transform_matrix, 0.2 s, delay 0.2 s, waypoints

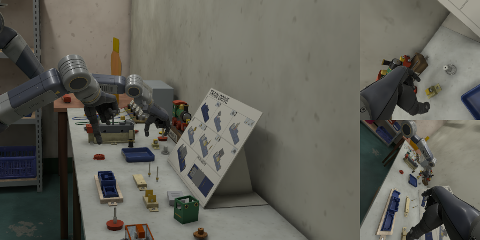R 472 -218 202, 30 14 -94, 21 96 21, 72, tips 15 -12 123, 15 106 124, 6 43 74, -10 40 67, -21 39 60. L 686 299 59, -7 34 -94, -99 -16 1, 40, tips 15 -9 124, 15 -84 125, 6 -43 74, -10 -40 66, -21 -39 60. Base. Camera 460 -1458 517, 17 96 -22, 98 -17 5
right matrix: -0.931 0.208 0.299 0.472 0.259 0.955 0.142 -0.218 -0.256 0.210 -0.944 0.202; gripper: 0.072; thumb: 0.015 -0.012 0.123; index: 0.015 0.106 0.124; middle: 0.006 0.043 0.074; ring: -0.010 0.040 0.067; little: -0.021 0.039 0.060
left matrix: 0.149 -0.986 -0.069 0.686 -0.927 -0.164 0.336 0.299 -0.343 0.013 -0.939 0.059; gripper: 0.040; thumb: 0.015 -0.009 0.124; index: 0.015 -0.084 0.125; middle: 0.006 -0.043 0.074; ring: -0.010 -0.040 0.066; little: -0.021 -0.039 0.060
base: 0.000 0.000 0.000

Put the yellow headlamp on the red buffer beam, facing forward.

right matrix: -0.931 0.208 0.299 0.472 0.259 0.955 0.142 -0.217 -0.256 0.210 -0.944 0.202; index: 0.016 0.106 0.124; ring: -0.010 0.040 0.066
left matrix: 0.150 -0.986 -0.067 0.685 -0.927 -0.164 0.337 0.301 -0.344 0.012 -0.939 0.058; middle: 0.006 -0.043 0.073
